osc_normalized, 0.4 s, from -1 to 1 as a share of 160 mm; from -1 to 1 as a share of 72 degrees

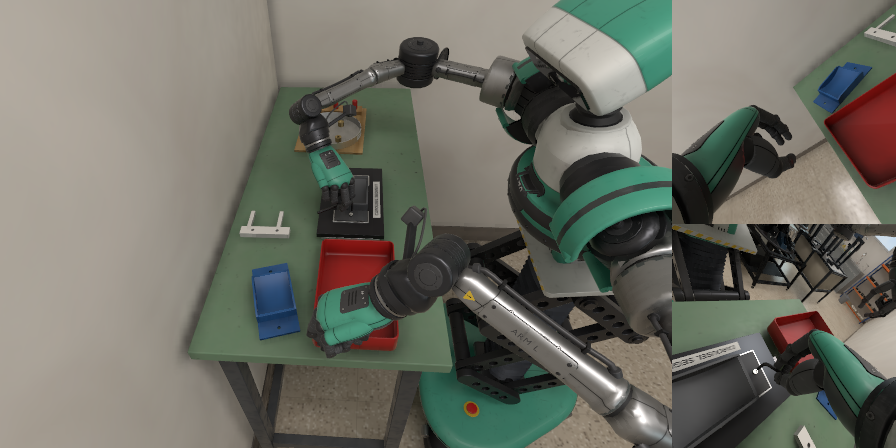R 493 -53 88, -4 1 -100, -58 81 4, 0, tips 15 38 124, 24 53 125, 6 53 125, -10 43 56, -22 41 51. L 465 332 169, 0 0 -100, -100 1 0, 21, tips 15 -29 124, 24 -65 125, 6 -65 125, -10 -40 66, -22 -39 60. Base. Camera 448 622 695, 6 -70 -71, -100 -7 -2

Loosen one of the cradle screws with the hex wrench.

[0.008, -0.124, 0.017, 0.007, 0.001, -0.635, 1.00, 0.000, 0.000, 0.000, 0.000, 0.000, 0.000, 0.000, 0.000, 0.000, 0.000, 0.000, 0.000, 0.000, 0.000, 0.000, 0.000, 0.000, 0.000, 0.000, 0.000, 0.000, 0.57, 0.000, 0.000, 0.000, 0.000, 0.000, 0.000, 0.000, 0.000, 0.000, 0.000, 0.000, 0.000, 0.000, 0.000, 0.000, 0.000, 0.000, 0.000]
